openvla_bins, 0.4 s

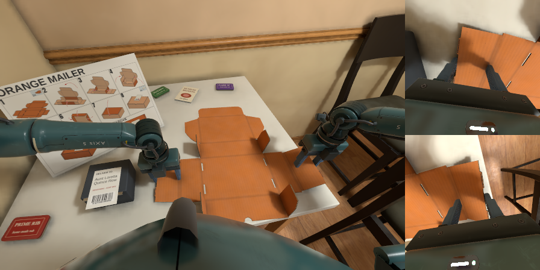R 349 94 582, -6 69 73, 99 -2 10, 53. L -117 139 571, 6 67 74, 99 -12 2, 65. Base. Head -6 47. Camera 528, 0 -68 -73

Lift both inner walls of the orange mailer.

127 127 126 128 128 128 116 131 115 115 128 128 128 126 128 128 128 128 128
